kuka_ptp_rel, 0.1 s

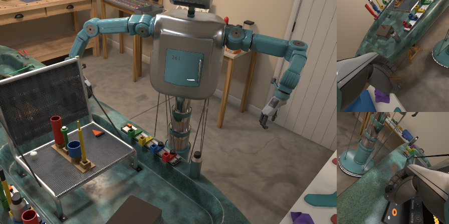R joints -14 86 -71 58 16 61 18, 78 -594 22, 0 0 -100, 50 87 0, 21, tips 15 27 124, 23 63 125, 7 63 125. L joints 54 88 -58 104 96 -68 -26, 364 459 247, -24 20 -95, -73 61 31, 40, tips 15 -19 124, 24 -74 125, 6 -74 126. Torso joints 467. Base. Camera 1637 217 1066, -82 -15 -55, -22 97 6

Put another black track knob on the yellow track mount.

R: PTP_REL {A1 -0.33, A2 1.06, A3 -0.09, A4 1.49, A5 0.66, A6 -0.41, A7 -0.36}
R: GRIP(6.4)
L: GRIP(39.7)
